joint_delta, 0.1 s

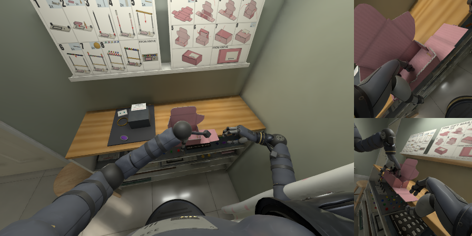R joints -3 26 28 83 105 -89 -71, 426 -339 855, 21 68 -70, 55 51 66, 37, tips 15 21 125, 24 73 125, 6 73 125, -10 40 66, -21 40 59. L joints 38 0 -64 96 12 -98 53, 445 -93 845, -15 8 -98, -96 22 17, 82, tips 15 2 124, 23 -91 126, 6 -99 125, -10 -40 66, -22 -39 60. Torso joints 713. Base. Head -9 49. Camera 125 -11 1422, 65 -10 -75, -15 -99 0

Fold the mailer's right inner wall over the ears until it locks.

R523493501434517464382501t500500500i500500500m500500500r500500499l499500500 L499497502482512499494503t500500500i501490499m500503501r500500500l500500500 B500500500 E501500
